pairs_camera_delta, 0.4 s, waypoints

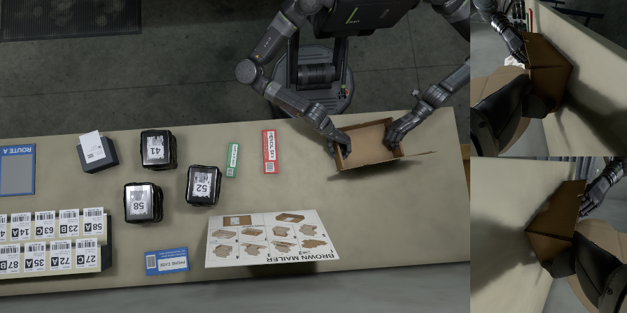R 404 -5 1326, 7 85 52, 99 -14 10, 3, tips 16 38 123, 16 56 124, 3 57 123, -12 56 121, -27 56 109. L 640 -53 1326, 9 83 56, 99 -12 2, 3, tips 21 -44 123, 22 -62 124, 5 -62 123, -13 -62 120, -27 -63 109. Base. Camera 1339, 0 -15 -99

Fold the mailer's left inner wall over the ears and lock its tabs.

R: position x=+0 y=+2 z=+10 rotation rx=+0.1 ry=+0.3 rz=-0.2 grip=-2 thumb thumb_x=+5 thumb_y=+38 thumb_z=-23 index index_x=+4 index_y=-18 index_z=-9 middle middle_x=+1 middle_y=-7 middle_z=-3 ring ring_x=+0 ring_y=-4 ring_z=-2 little little_x=+0 little_y=+0 little_z=+0 | L: position x=-2 y=+4 z=+15 rotation rx=-2.7 ry=+0.5 rz=+0.0 grip=-3 thumb thumb_x=+0 thumb_y=-36 thumb_z=-24 index index_x=-2 index_y=+17 index_z=-8 middle middle_x=-1 middle_y=+8 middle_z=-3 ring ring_x=+1 ring_y=+3 ring_z=-1 little little_x=+0 little_y=+0 little_z=+0 | base forward=+0 left=+0 turn_left=+0.0
